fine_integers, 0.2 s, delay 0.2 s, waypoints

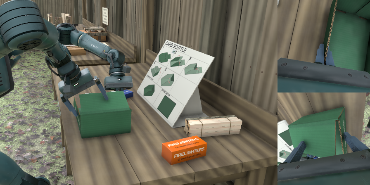R 416 -3 104, 42 24 -87, -89 -9 -45, 110. L 529 125 42, 6 -51 -86, -98 -19 4, 2. Base. Camera 465 -937 474, 12 94 -33, 99 -12 3
41572,-329,10429,-20138,17301,-2354,11000,52928,12481,4236,21020,-17180,5469,226,0,0,0

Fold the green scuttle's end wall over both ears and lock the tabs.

41988,1453,8223,-21230,18022,-1018,11000,52951,12421,4010,21051,-17163,5303,0,36,-19,1
